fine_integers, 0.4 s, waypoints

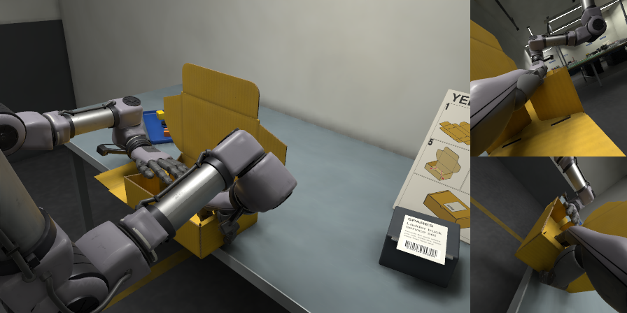R 453 -116 823, 17 9 -98, 4 99 10, 33, tips 15 26 123, 23 74 125, 5 75 125, -13 75 122, -33 72 109. L 442 81 815, -24 -59 -77, -3 80 -60, 27, tips 51 -105 74, 30 -141 100, 5 -153 102, -20 -144 98, -44 -120 87. Base. Camera 21 -539 1317, 66 59 -47, 68 -73 4
45329,-11576,82302,774,29640,1481,3304,1539,2628,12317,2293,7401,12491,500,7463,12458,-1323,7451,12181,-3329,7197,10940,44206,8123,81455,-673,-27442,9232,2665,5106,-10529,7431,2998,-14088,10014,500,-15299,10228,-2005,-14420,9778,-4390,-12041,8710,0,0,0

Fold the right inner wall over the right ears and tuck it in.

45038,-12025,82078,803,29604,1545,1614,1632,3675,12128,2171,6465,12401,500,6815,12414,-1320,7216,12181,-3198,6749,10941,43260,8030,80266,-314,-26753,9162,2709,5121,-10476,7437,3012,-14301,9686,500,-15314,10211,-2011,-14433,9764,-4435,-12241,8621,3,-7,-2
